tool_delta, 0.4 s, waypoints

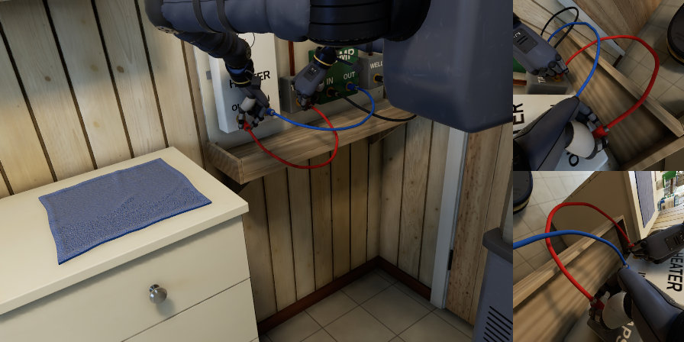R 122 381 1203, -2 81 58, -80 34 -50, 7, tips 15 31 124, 15 61 126, 7 45 63, -10 43 56, -22 42 51. L -67 388 1093, -45 88 12, -80 -34 -50, 8, tips 15 -31 124, 15 -62 125, 7 -45 63, -10 -43 56, -22 -41 51. Base. Camera 482, -4 44 90, 99 10 0

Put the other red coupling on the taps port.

R493500497499495498493t501518494i504481493m500500500r500500499l500500500 L493500492500483499492t499492498i501508498m500500500r500500500l500500500 B500500500
